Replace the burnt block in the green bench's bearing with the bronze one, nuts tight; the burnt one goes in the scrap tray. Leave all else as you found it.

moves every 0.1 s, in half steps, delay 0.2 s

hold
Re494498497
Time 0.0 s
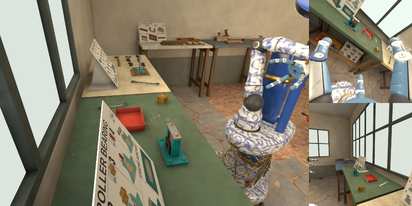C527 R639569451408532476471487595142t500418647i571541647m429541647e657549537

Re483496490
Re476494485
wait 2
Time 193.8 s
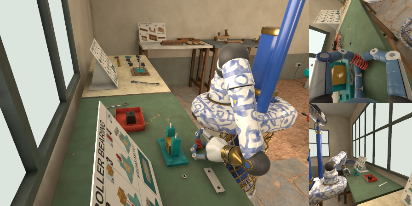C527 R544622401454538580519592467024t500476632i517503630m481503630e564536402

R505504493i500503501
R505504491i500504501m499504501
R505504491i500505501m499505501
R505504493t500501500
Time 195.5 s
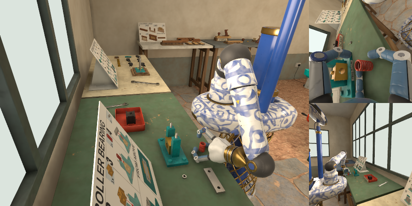C527 R545620399454538580518593467046t500468633i528513631m472513631e565536402

R502506498i506515502m495514502
R502506498m496513502
R502504498i505512502
R502496498i504511502m497510502
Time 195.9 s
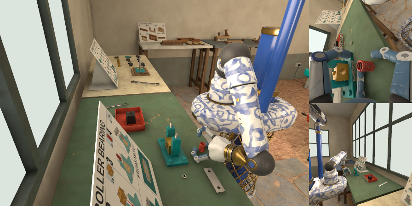C527 R545619399454538580518593467052t500468632i530519632m470518632e565535402

R504488497i502509502
R502480498i500506501m500506501
R500474500498500498500i498500500m501499500
R500472500489500491500i496491499m503491499
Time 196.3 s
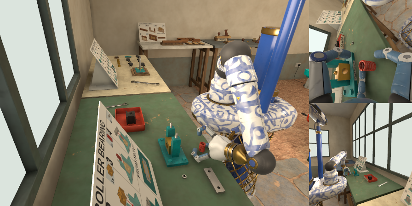C527 R545617399454538580519593467062t500468632i533527634m468527634e565533403

R500472502476500485500i496489498m503489498
R498476502456500476500i497491498
R498480502441502466500m502496499
R499482504430502459500i499498500
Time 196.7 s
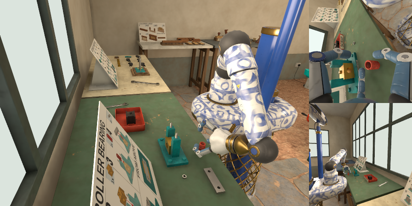C527 R545611399458557571529582451051t500468632i529518633m471518633e562520412

R497484505425502456500
R497486505425502456500
R495488505432502459500
R494494503445502467500
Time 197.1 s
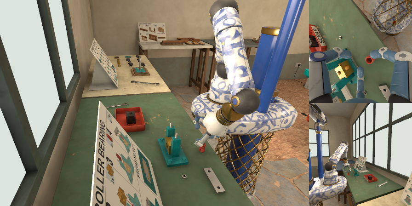C527 R545609399479591536546542422049t500468632i528516633m472516632e558497440

R494500501461502477500
R496502501478500487500
R498504500
R500504500498500498500
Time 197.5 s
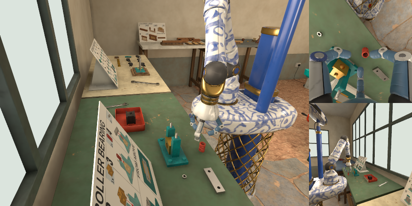C527 R545609399499600502550502413048t500468632i528516633m472516632e557491456

hold
hold
hold
hold
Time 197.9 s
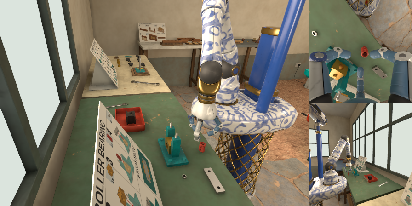C527 R545610399500600500550500414048t500468632i528516633m472516632e557491456

Rt500492503i498499501m502499501
hold
Rt500492503i498499501m502499501
Rt500496502i498499501m502499501
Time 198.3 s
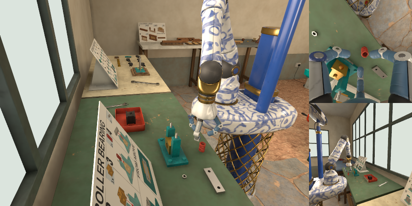C527 R545610399500600500550500414051t500462635i527515633m473515633e557491456

Ri498499501m502499501
Rt500498501i498499501m502499501
Rt500499502i498499501m502499501
Rt500499502i498499501m502499501
Rt500499502i498499501m502499501
Rt500499501i498499501m502499501
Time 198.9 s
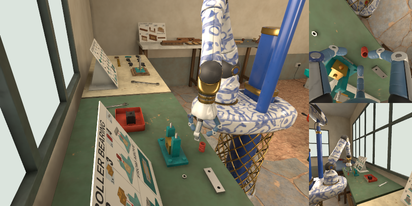C527 R545610399500600500550500414049t500457639i523513635m477514635e557491456

Rt500499501i498499501m502499501
Rt500499501i499499501m501499501
R502502500t500499501i500500502m500500502
R503504495
R507506489i501501502m499501502
R509508481i502501502m498501502
